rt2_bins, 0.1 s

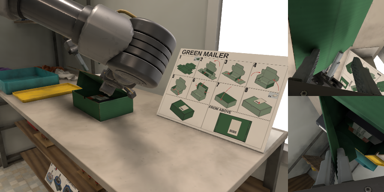R 526 -78 139, 42 84 -35, -63 0 -78, 7. L 493 -14 209, 31 -35 -88, 94 -5 34, 56. Base. Camera 21 -817 354, 65 70 -29, 73 -69 0

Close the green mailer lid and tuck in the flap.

0 128 128 128 129 127 129 255 129 128 121 128 128 128 118 128 128 128
